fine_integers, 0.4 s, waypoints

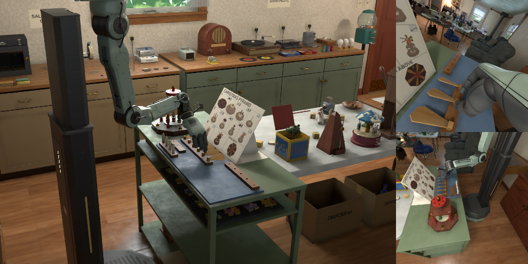R 508 -18 871, 20 -10 -98, -16 -98 7, 11, tips 20 35 148, 21 77 150, 8 53 90, -13 48 80. Base. Camera -529 -1707 1772, 47 79 -38, 86 -51 1
50782,-1816,87087,30285,-2388,3132,1103,1956,3491,14844,2057,7738,14955,827,5271,9007,-1341,4831,8008,0,0,0

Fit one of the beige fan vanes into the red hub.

50840,-1721,86355,30285,-2361,3120,1087,1976,3520,14840,2025,7780,14959,823,5263,9009,-1341,4799,8011,-4,0,0
